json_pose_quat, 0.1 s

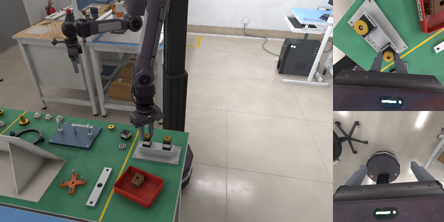R 427 -119 937, 0 0 -100, 0 -100 0, 110. L 135 497 897, 0 1 -100, 93 36 0, 28. Base. Camera 233 1232 1560, -19 -78 -59, -97 23 1
{"right": {"position": [0.427, -0.119, 0.937], "rotation": [0.001, 1.000, 0.000, -0.001], "gripper": 0.110}, "left": {"position": [0.135, 0.497, 0.897], "rotation": [0.002, -0.567, -0.824, -0.003], "gripper": 0.028}, "base": [0.000, 0.000, 0.000]}

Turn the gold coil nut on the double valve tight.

{"left": {"position": [0.135, 0.496, 0.896], "rotation": [-0.001, -0.430, -0.903, -0.003], "gripper": 0.039}}
